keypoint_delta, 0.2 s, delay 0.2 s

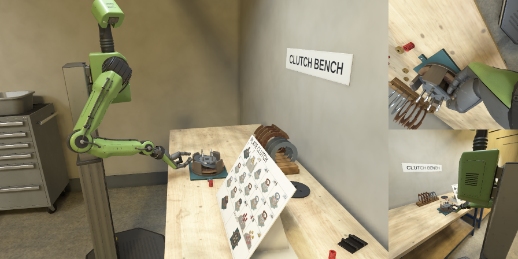R -54 561 1261, 91 -10 41, 9 100 3, 12, tips 15 33 124, 24 60 126, 6 60 125, -10 40 66. Base. Camera 646, -2 32 95, 100 5 0

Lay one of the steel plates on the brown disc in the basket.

R506499501499495499500504500t500500500i500500500m500500500r500500500 B500500500
